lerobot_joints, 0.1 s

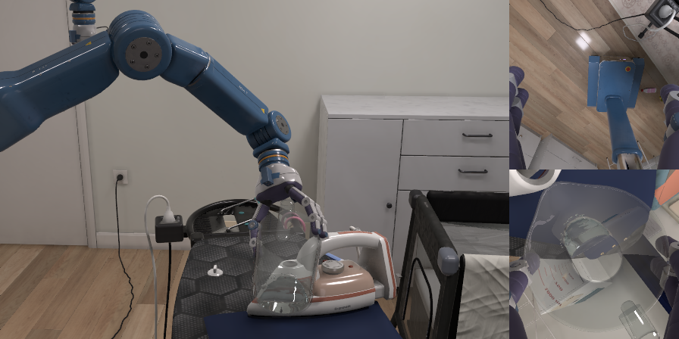R joints 127 27 74 -65 -78 84, 508 -572 1045, -40 -63 -67, 42 -77 48, 110, tips 0 -62 146, 12 66 147, -12 64 147. L joints 161 0 86 0 -74 90, 547 225 1241, 0 0 -100, 0 -100 0, 126, tips 0 75 145, 12 -74 147, -12 -74 147. Torso joints 783. Camera -176 -1224 1472, 65 70 -30, 73 -68 1
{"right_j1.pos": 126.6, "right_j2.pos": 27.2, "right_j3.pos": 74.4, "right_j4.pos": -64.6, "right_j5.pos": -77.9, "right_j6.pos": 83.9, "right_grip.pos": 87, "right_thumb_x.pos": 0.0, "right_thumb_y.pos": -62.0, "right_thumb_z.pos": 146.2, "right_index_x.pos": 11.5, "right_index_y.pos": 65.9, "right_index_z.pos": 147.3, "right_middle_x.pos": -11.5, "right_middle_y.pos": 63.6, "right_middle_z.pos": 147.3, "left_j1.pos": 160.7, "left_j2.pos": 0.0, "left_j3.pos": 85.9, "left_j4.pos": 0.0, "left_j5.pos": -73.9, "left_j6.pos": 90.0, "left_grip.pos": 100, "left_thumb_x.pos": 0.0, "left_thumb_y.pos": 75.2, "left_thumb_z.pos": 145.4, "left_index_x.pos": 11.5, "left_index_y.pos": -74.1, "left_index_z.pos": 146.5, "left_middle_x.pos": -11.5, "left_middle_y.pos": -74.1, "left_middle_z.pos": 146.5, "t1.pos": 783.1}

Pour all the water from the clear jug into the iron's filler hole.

{"right_j1.pos": 125.5, "right_j2.pos": 26.4, "right_j3.pos": 73.3, "right_j4.pos": -64.4, "right_j5.pos": -78.9, "right_j6.pos": 83.6, "right_grip.pos": 75, "right_thumb_x.pos": 0.0, "right_thumb_y.pos": -34.7, "right_thumb_z.pos": 147.9, "right_index_x.pos": 11.5, "right_index_y.pos": 46.9, "right_index_z.pos": 150.4, "right_middle_x.pos": -11.5, "right_middle_y.pos": 37.3, "right_middle_z.pos": 150.0, "left_j1.pos": 160.7, "left_j2.pos": 0.0, "left_j3.pos": 85.9, "left_j4.pos": 0.0, "left_j5.pos": -73.9, "left_j6.pos": 90.0, "left_grip.pos": 100, "left_thumb_x.pos": 0.0, "left_thumb_y.pos": 75.2, "left_thumb_z.pos": 145.4, "left_index_x.pos": 11.5, "left_index_y.pos": -74.1, "left_index_z.pos": 146.5, "left_middle_x.pos": -11.5, "left_middle_y.pos": -74.1, "left_middle_z.pos": 146.5, "t1.pos": 783.2}
